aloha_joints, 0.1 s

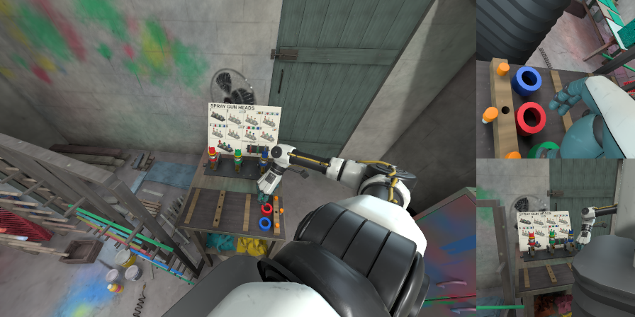R joints -17 68 102 102 -76 -93, 271 -410 884, 0 0 -100, -10 100 0, 52, tips 15 13 125, 24 80 126, 7 80 125, -10 40 66, -21 39 59. Torso joints 433. Base. Head -40 45. Camera 54 -58 1538, 54 -45 -71, -64 -77 0
[-0.302, 1.184, 1.774, 1.789, -1.334, -1.629, 0.54, 0.015, 0.013, 0.125, 0.024, 0.080, 0.126, 0.007, 0.080, 0.125, -0.010, 0.040, 0.066, -0.021, 0.039, 0.059, 0.433, 0.000, 0.000, 0.000, -0.693, 0.790]

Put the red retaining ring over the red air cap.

[-0.304, 1.084, 1.797, 1.680, -1.423, -1.700, 0.55, 0.015, 0.013, 0.125, 0.024, 0.080, 0.126, 0.007, 0.080, 0.125, -0.010, 0.040, 0.066, -0.021, 0.039, 0.059, 0.433, 0.000, 0.000, -0.001, -0.693, 0.790]
